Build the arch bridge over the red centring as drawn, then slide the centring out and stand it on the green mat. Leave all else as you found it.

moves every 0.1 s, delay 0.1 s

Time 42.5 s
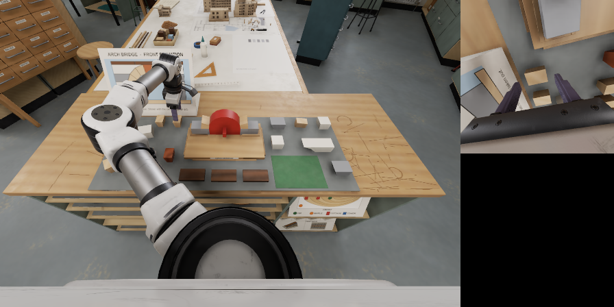C555 R436638401484599499500499400068e436567312 E500555

R498505500
hold
hold
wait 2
R500508500500500501500
R499516501
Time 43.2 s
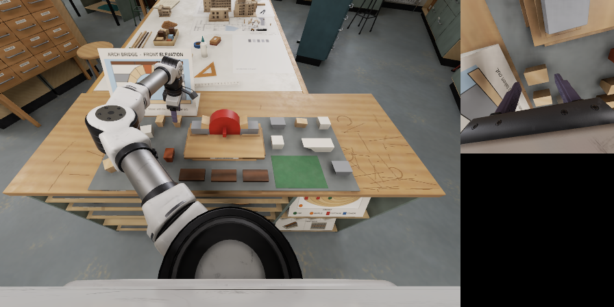C555 R435640401483599500500500400068e437568313 E500555

R499524501
R497526500
R498520500
R499511500
hold
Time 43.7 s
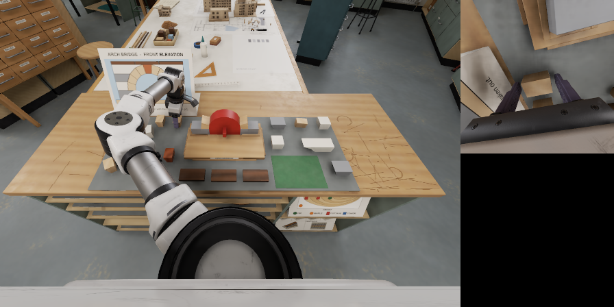C555 R434650402482598500500499400068e438573314 E500555

hold
R500500500500500500472
hold
hold
hold
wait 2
